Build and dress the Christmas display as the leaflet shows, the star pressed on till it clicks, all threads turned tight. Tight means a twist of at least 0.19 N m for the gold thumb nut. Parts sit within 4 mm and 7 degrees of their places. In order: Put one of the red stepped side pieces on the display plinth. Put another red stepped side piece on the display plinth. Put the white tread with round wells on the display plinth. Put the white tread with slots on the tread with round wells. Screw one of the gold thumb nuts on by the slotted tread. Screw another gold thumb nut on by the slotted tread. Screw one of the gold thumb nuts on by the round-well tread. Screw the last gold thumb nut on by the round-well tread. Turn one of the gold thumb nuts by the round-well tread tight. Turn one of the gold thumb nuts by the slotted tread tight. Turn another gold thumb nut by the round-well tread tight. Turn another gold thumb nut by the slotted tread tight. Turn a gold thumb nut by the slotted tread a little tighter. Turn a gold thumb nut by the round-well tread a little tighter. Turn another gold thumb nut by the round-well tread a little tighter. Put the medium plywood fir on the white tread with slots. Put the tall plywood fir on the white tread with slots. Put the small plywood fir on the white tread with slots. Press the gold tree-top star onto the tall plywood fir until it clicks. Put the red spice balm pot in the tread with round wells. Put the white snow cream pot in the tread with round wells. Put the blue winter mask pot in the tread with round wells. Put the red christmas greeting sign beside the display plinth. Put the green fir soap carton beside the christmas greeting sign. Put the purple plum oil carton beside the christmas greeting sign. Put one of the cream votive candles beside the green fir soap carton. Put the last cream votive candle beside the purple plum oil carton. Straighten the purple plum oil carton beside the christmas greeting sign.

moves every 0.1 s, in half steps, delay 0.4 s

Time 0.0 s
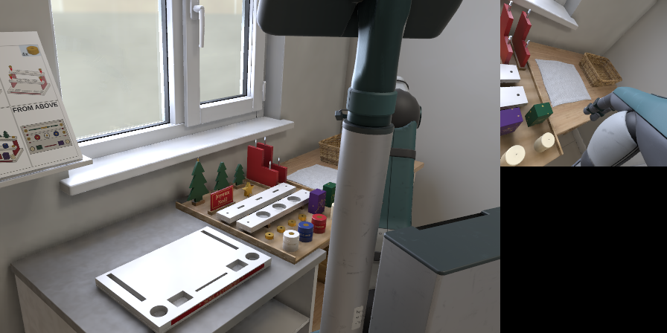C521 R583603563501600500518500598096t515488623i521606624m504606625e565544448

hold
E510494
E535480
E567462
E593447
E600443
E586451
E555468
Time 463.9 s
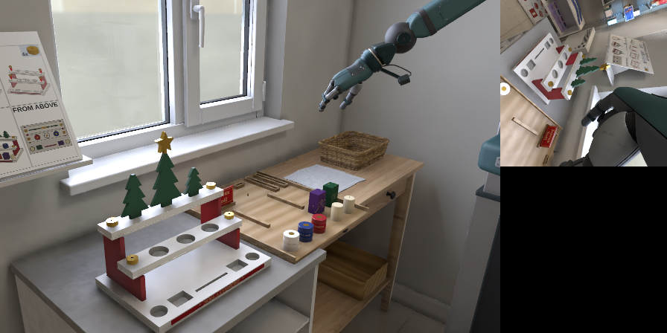C521 R557564543475585546412501452038t515510624i515583625m506544574e669469527

R500616497
R500618497500498500500
R501616496
R499616496
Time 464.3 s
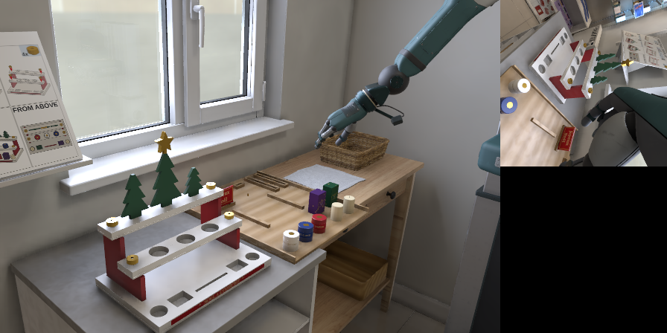C521 R557590543475585546412501452038t515510624i515583625m506544574e652475529

R499616496
R500608497
R500566497
hold
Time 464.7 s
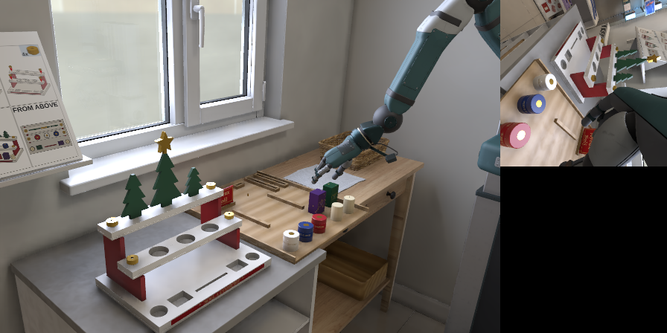C521 R557616542475585546413501451038t515510624i515583625m506544574e633487531

hold
R501498499
hold
hold
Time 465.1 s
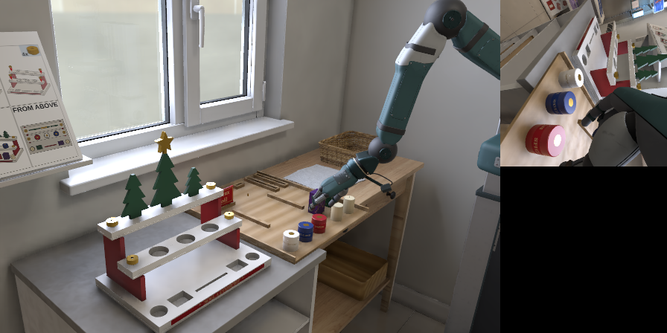C521 R557635542475585546413501451038t515510624i515583625m506544574e618503532

hold
R500500503
hold
hold
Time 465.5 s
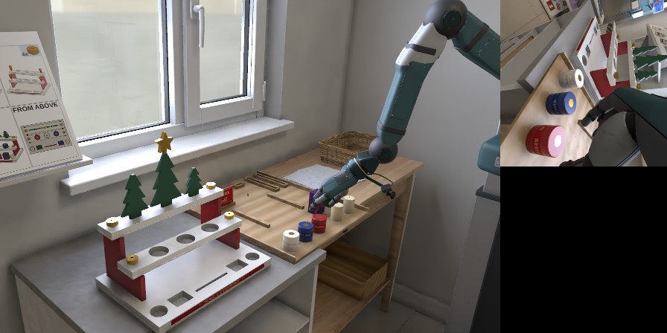C521 R557634542475585546413501451038t515510624i515583625m506544574e618503532

hold
R497522500
R496546501500500500500
R496552501
R499544501
R503526500
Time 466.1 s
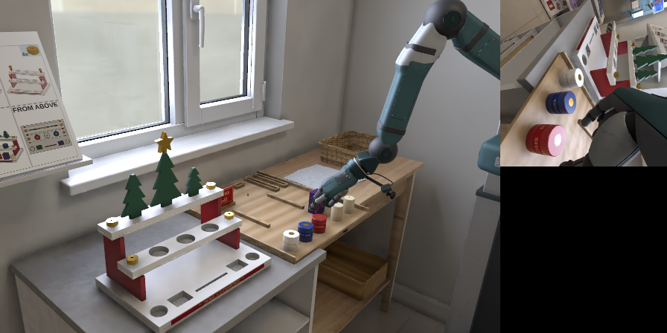C521 R557635542475585546413501451038t515510624i515583625m506544574e617504533

R501508499
hold
Rt500505500i500494500
hold
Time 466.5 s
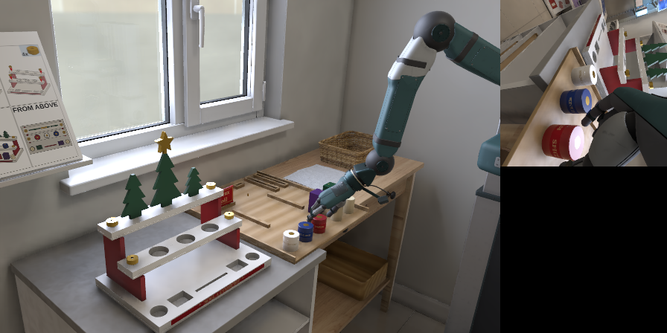C521 R556645543475585546413501451038t515510624i515583625m506544574e613511533

Rt500505500
Rt500504500i500495500
Rt500503500i500495500
Rt500504500
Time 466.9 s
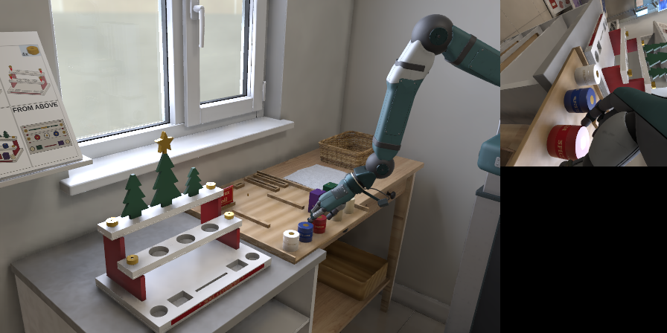C521 R556646542475585546413501451035t515512624i515580625m506544574e612512533

Rt500504500i500496500
Rt500499500i500501500
Rt500504499i500496499m500500499
Rt501510498i501491498m500500497
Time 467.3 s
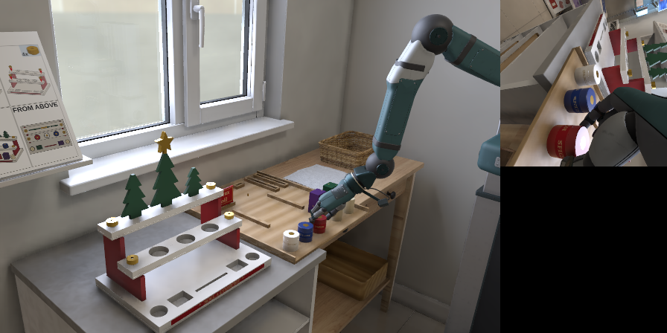C521 R556646542475585546413501451027t515517625i515574625m506544574e612512533

Rt501513498i501487498
Rm500500497
Rt500513498i501487498m500500497
Rm500500497
Rm500500497
R500496500m500500497
R500480500
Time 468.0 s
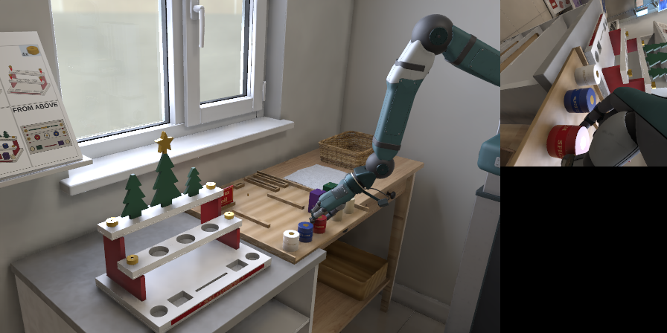C521 R556646542475585546413501451024t515519624i515573625m506544570e612512533

R497460500500500497500m500500497
R490442496499498484500
R479428490499498476500
R465422481499496487500m500501498
R452422471500494506500
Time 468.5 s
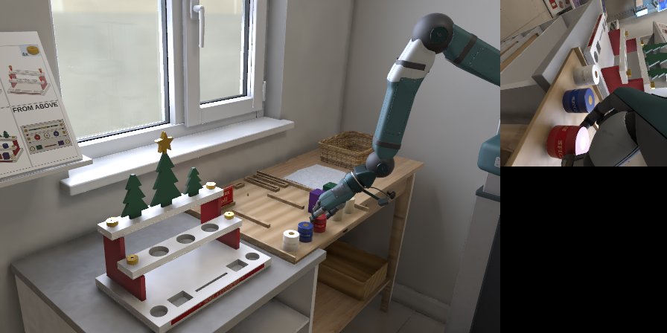C521 R556644542475585546413501451024t515519624i515573625m506544566e613511533

R445424467501492516500
R449432469501492518500
R468458479
hold
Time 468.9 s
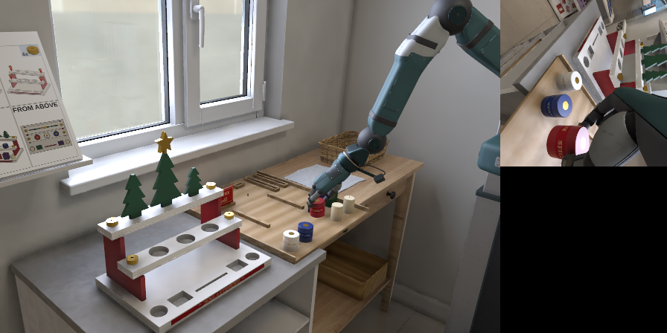C521 R552629540483588545414509449024t515519624i515573625m506544564e621499531

hold
R500500500501500501500
hold
hold
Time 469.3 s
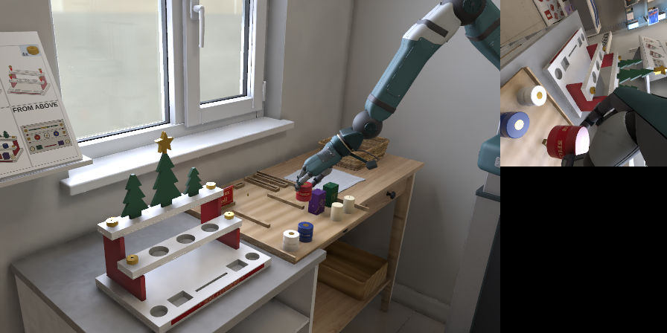C521 R541616534472585544416501445025t515519624i515573625m506545563e625494528

R500500500500500500500
B505500500
B513500500
B523500500
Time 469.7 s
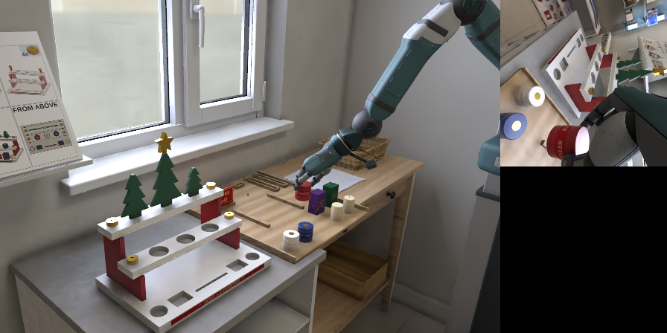C521 R541616534471585545416501445025t515519624i515573625m506545563e625494528

B532500500
B540500500
B547500500
B554500500
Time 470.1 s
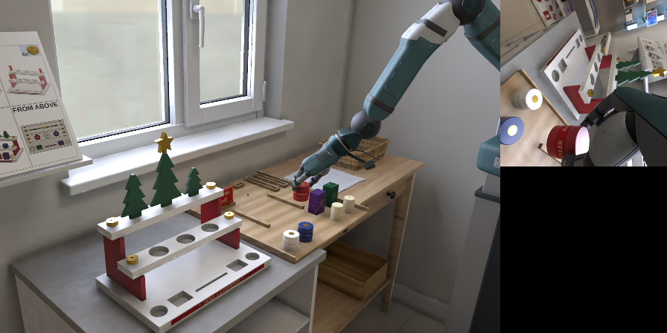C521 R539616532471585544416501445025t515519624i515573625m506545563e624494526

B560500501
B564500501
B566500500
B568500500
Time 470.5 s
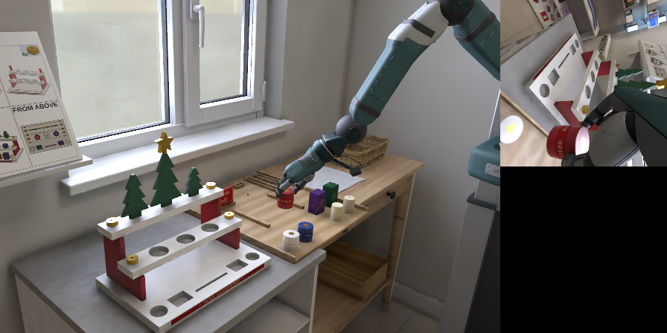C521 R526616518471585544416501445025t515519624i515573625m506545563e612494514

B569500500
B568500501
B565500501
B561500500
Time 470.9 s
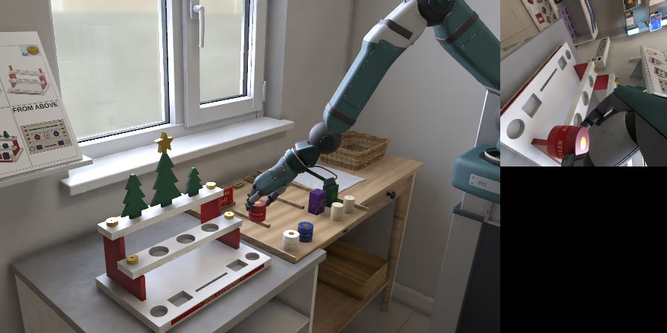C521 R506616498471585545416501445025t515519624i515573625m506545563e592494494

B556500500
B551500500
B544500500
B536500500
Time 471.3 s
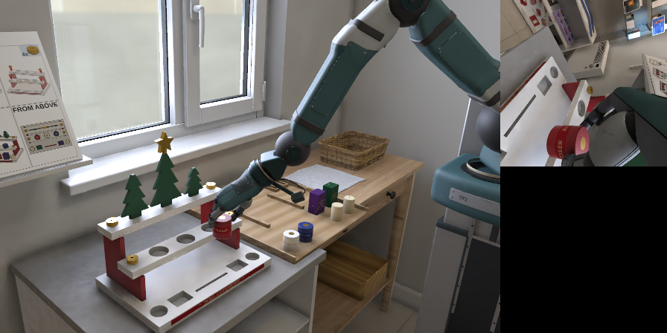C521 R485616477471585545417501445025t515519624i515573625m506545563e571494473

B527500500
B518500500
B509500500
hold
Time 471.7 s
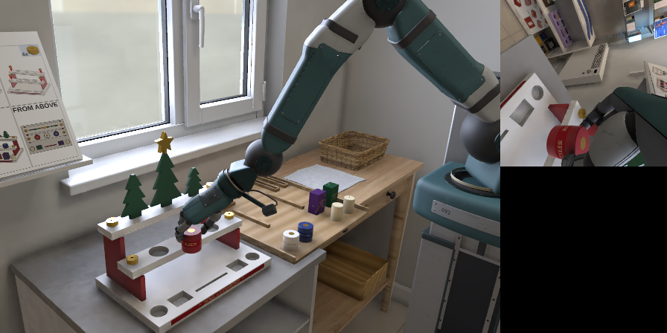C521 R469616460471585545417501445025t515519624i515573625m506545563e553494454

hold
hold
hold
hold
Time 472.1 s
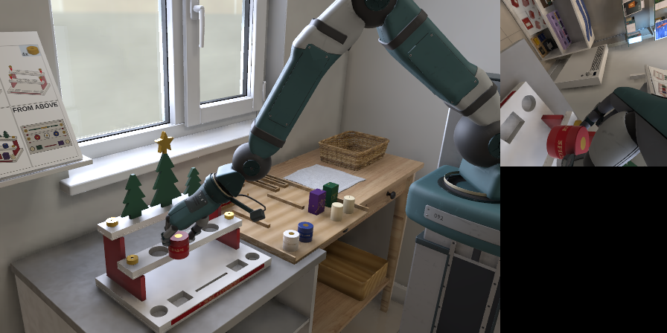C521 R465616457471585545417501445025t515519624i515573625m506545563e549494451

hold
R469502531500506500500
R437506559500510500500
R434516559500510500500
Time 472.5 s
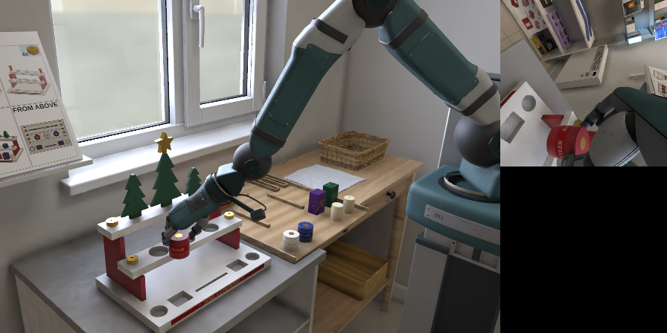C521 R465616457471585545417501445025t515519624i515573625m506545563e549494451

R453522543500508500500
R474520525
R489514511
R496508504
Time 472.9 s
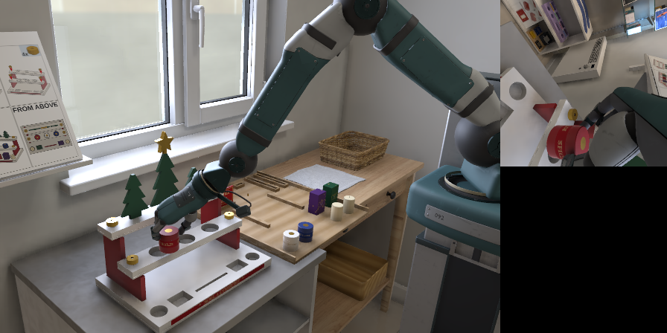C521 R457617465474585546414501449025t515519624i515573625m506545563e547497454

hold
hold
R501500501501500501500
R501502501
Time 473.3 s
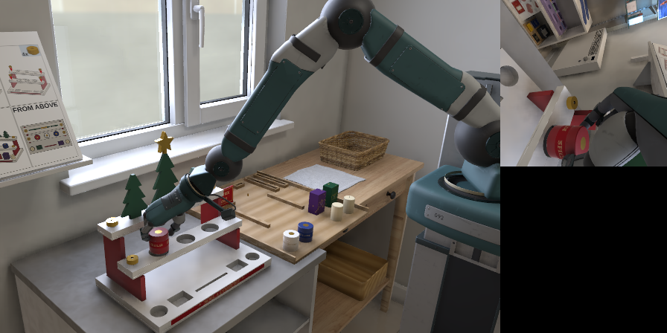C521 R452621470475585547413501451025t515519624i515573625m506545563e542504456

R501506499
R501508499
R500508500
R500508500
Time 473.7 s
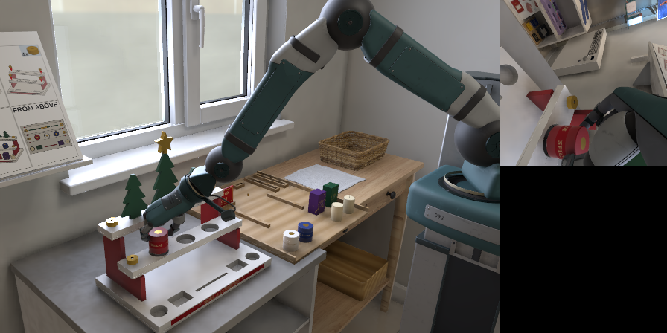C521 R452621470474585547413501451025t515519624i515573625m506545563e542504456

hold
R500500500
hold
hold
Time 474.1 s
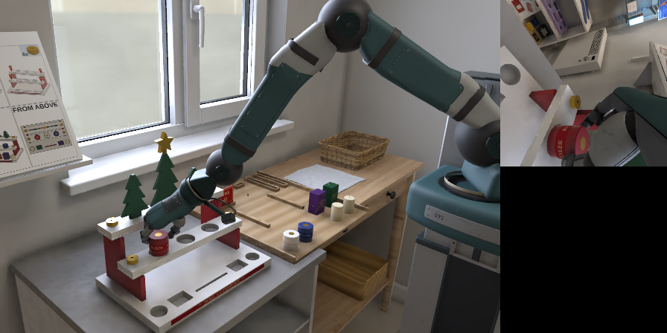C521 R452623470474585547413501451025t515519624i515573625m506545563e541505457

hold
R500508500
R500514500
R500512500
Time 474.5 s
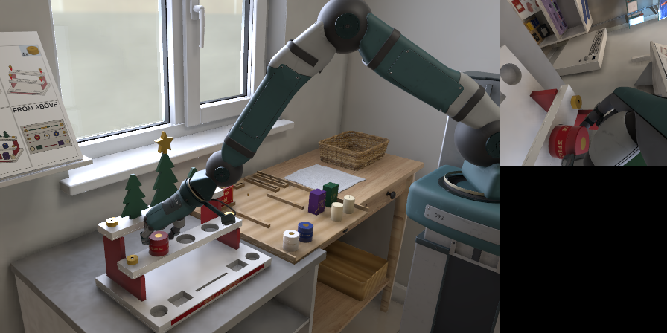C521 R452624470474585547413501451025t515519624i515573625m506545563e541506457

hold
hold
hold
hold
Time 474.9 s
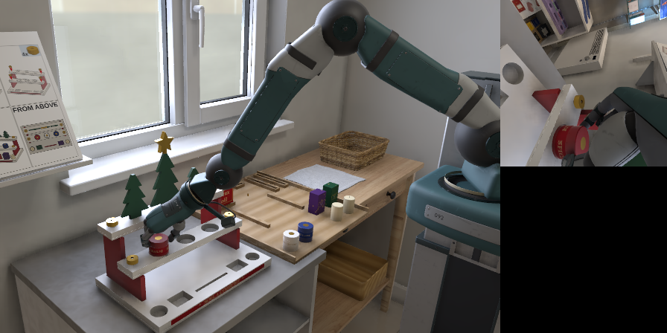C521 R452626470474585547413501451025t515519624i515573625m506545563e540507457

Rt500506499i501493499
Rt501500500i500500501
Rt500498500i500502500
Rt500496500i500504500
Rt500493500i500507499m500499503
Ri500507500m500499507
Rt500497500i500504500m500498507
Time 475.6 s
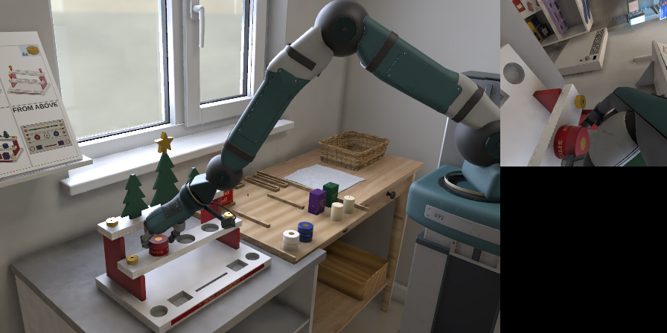C521 R452626470474585547413501451026t515518624i515574626m506545563e540507457

Rm500500506
R503488497m500500505
R509468492500498500500
R519460485
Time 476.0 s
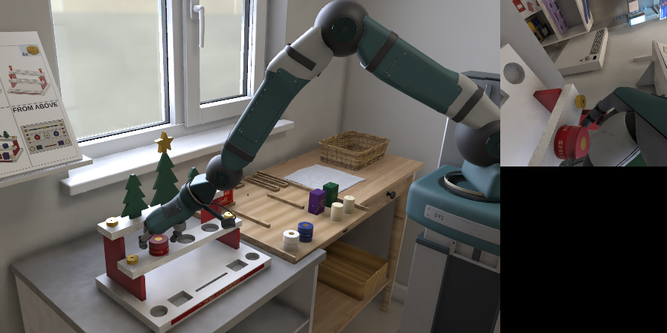C521 R452626470474585547413501451036t515512624i515581625m506544568e540507457

R529466475500496500500
R540482472500496500500t500499500i500502500
R553498476500496500500
R567522488
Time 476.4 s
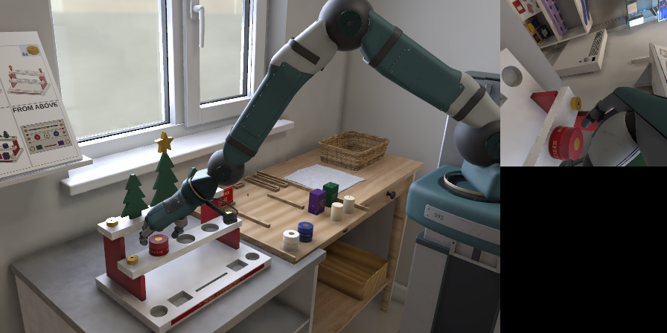C521 R453621469474584547413501450036t515512624i515581625m506543573e541505456

R578548502499502499500t500499500
R583564511499506499500
R583570514499506499500
R566554511
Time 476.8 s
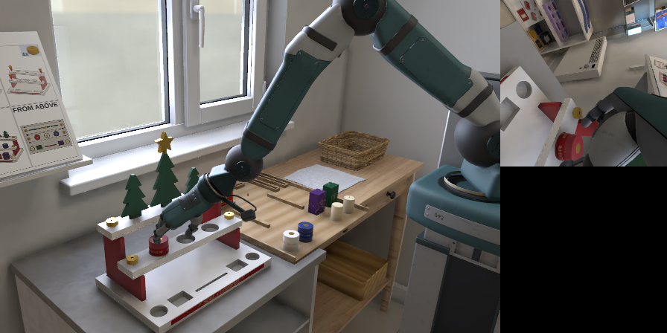C521 R463619463472584546415500448037t515511624i515583625m506543574e546498454

R532524505
hold
hold
R499500501 B497500500
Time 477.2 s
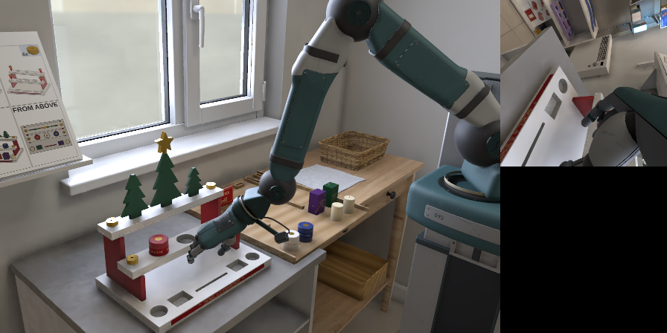C521 R481632465474585546413500451038t515511624i515583625m506543574e544500455

B489500500
B477500500
B465500500
B455500499
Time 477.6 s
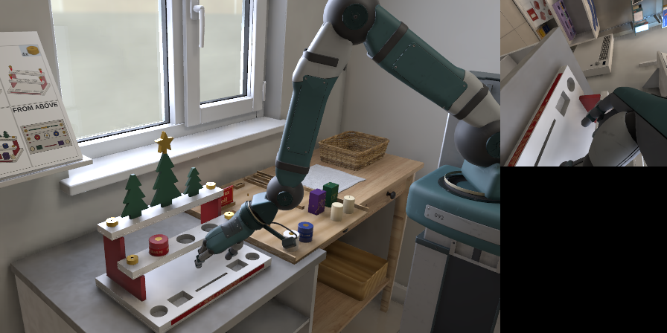C521 R483634466475585546413501451038t515511624i515583625m506543574e544502456

B447500499
B441500499
B438500500
B436500500
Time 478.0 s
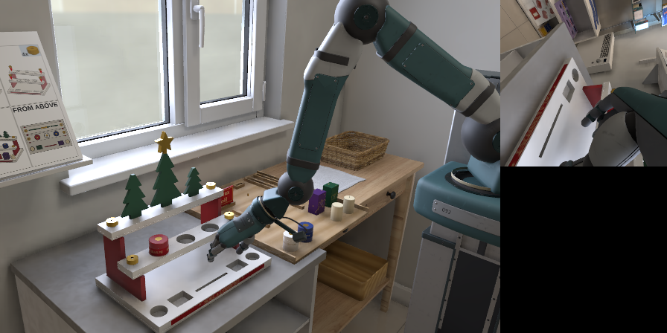C521 R491634474475585546413501451038t515511624i515583625m506543574e550502462

B437500499
B441500499
B447500500
B455500500
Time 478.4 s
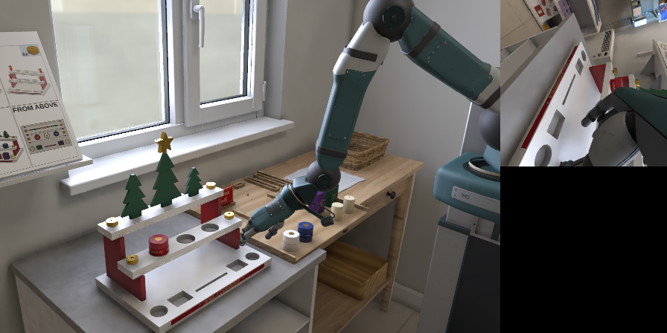C521 R510634493475585546413501451038t515511624i515583625m506543574e567502480

B465500500
B477500500
B489500500
hold
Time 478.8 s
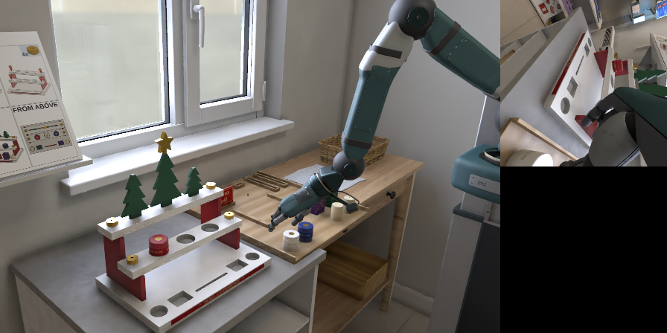C521 R527634511475585546413501451038t515511624i515583625m506543574e586502499

hold
hold
hold
R500524500
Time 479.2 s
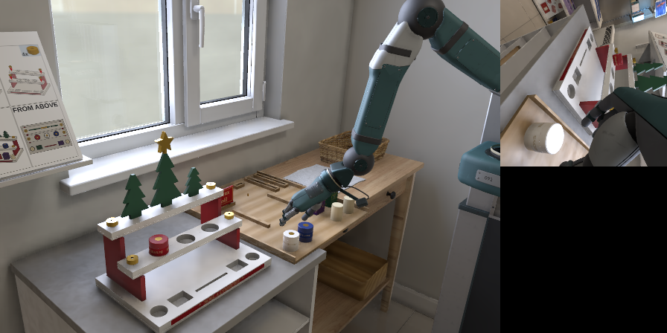C521 R533634517475585546413500451038t515511624i515583625m506543574e593502507

R499548499
R499556499
R500546500
R503526500
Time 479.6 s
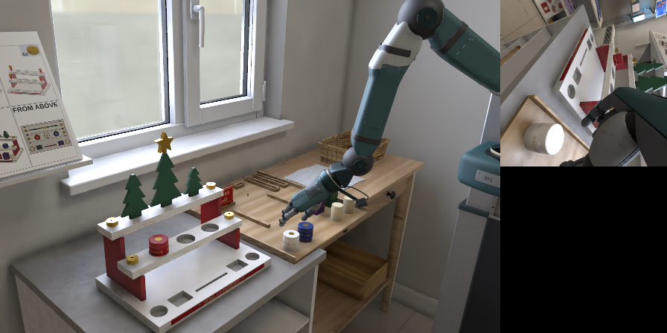C521 R533636516475585546413501451038t515511624i515583625m506543574e592504507

R500508500
hold
Rt500505500i500495500
hold
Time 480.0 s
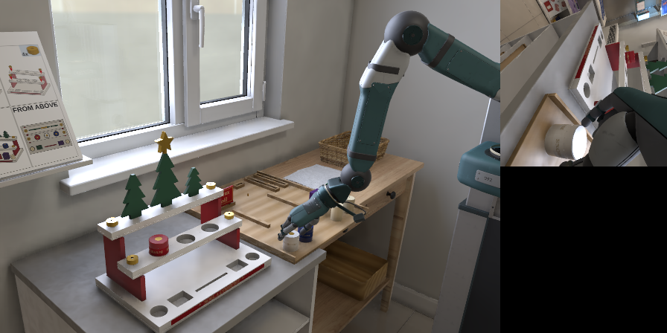C521 R533645516475585546413501451038t515511624i515583625m506543574e587511507

Rt500505500i500495500
Rt500504500i500495500
Rt500503500i500495500
Rt500503500i500495500
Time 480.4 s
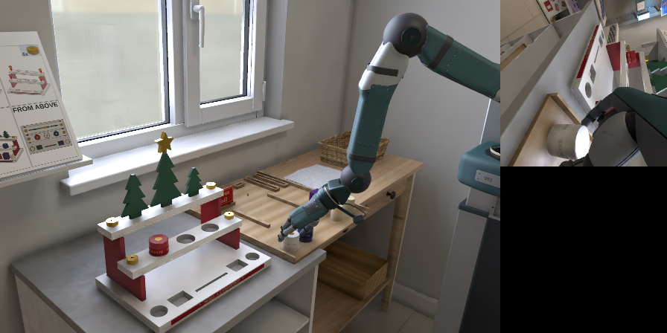C521 R533646516475585546413501451035t515513624i515581625m506543574e587512507

Rt500504500i500495500
Rt500501500i500499500
Rt500504499i501495499
Rt500509499i501490498m500500497
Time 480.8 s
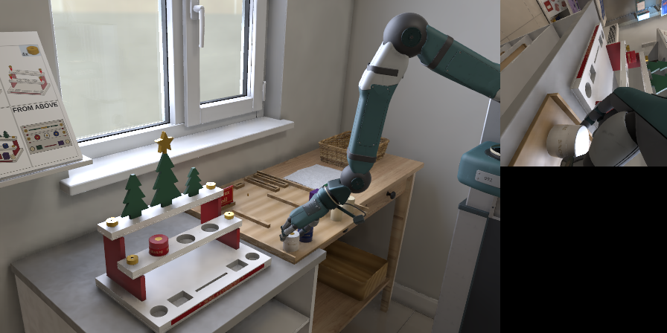C521 R533646516475585546413501451027t515517624i515574626m506543574e587512507

Rt501513498i502486497
Rm500500497
Rt501514498i501486498m500500497
Rm500500497
Rm500500497
R500496500i502487497m500500497
R500478500
R496456499m500500497
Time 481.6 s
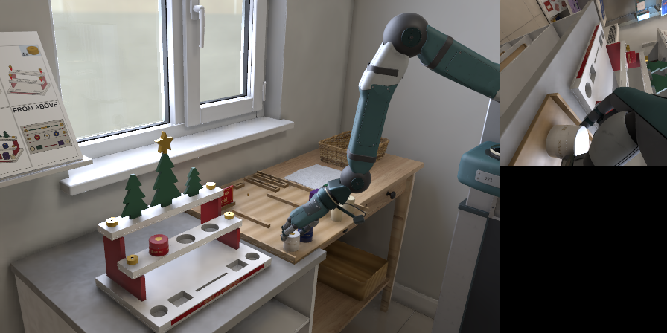C521 R533646516475585546413501451024t515519624i515572625m506543569e587512507

R473438498
R449426497500498500500
R432422497m500501498
R424422497501496499500
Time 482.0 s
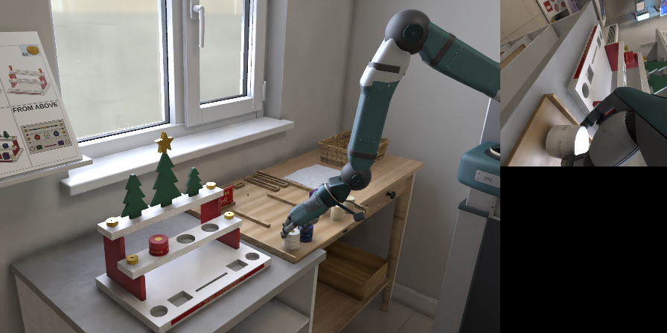C521 R533642516475585546413501451024t515519624i515572626m506543566e588510507

R419422495
R425426495500498500500
R455454497
R484484498
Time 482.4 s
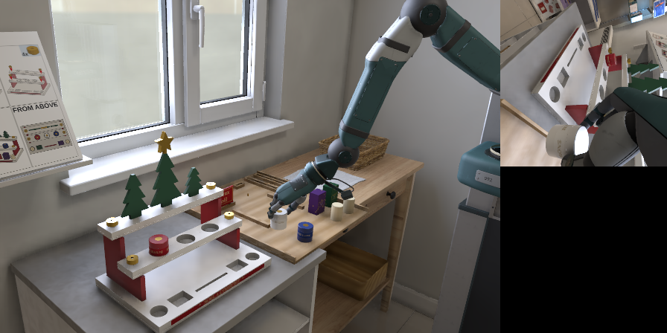C521 R521627516474585546413501450024t515519624i515572625m506544563e594500506

hold
hold
R501500499501500501500
hold
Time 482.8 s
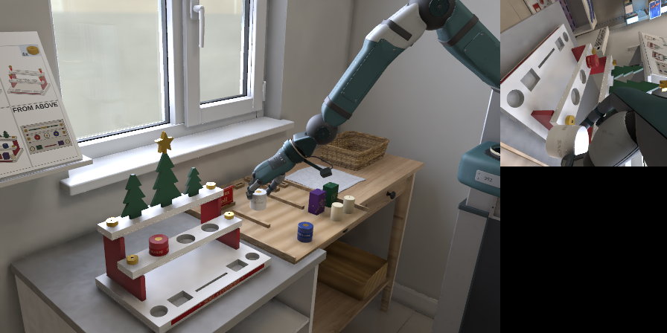C521 R509614515474585546414501449025t515519624i515572625m506544563e598496505

B507500500
R500500500500500500500 B520500500
B534500500
B545500500
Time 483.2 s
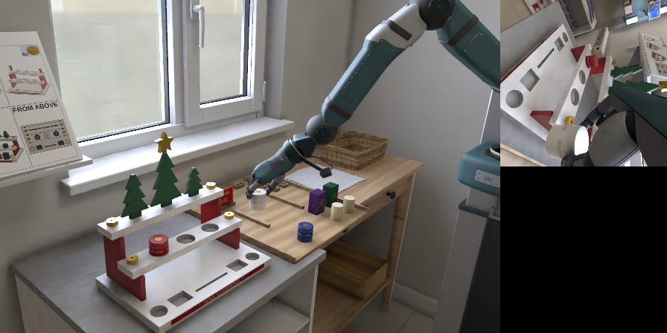C521 R509614515473585546414501449025t515519624i515572625m506544563e598496504

B554500500
B559500500
B560500500
B557500500
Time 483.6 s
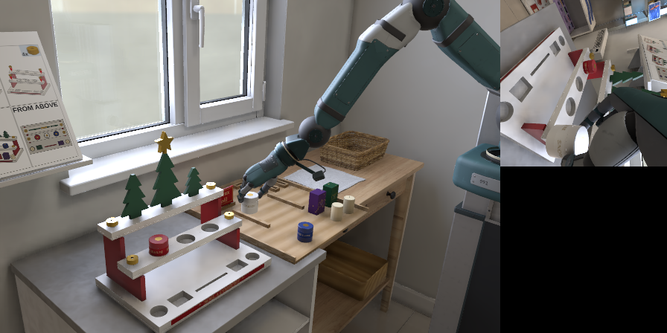C521 R501614507473585546414501449025t515519624i515572625m506544563e592496499

B551500500
B542500500
B530500500
R503498503 B516500500
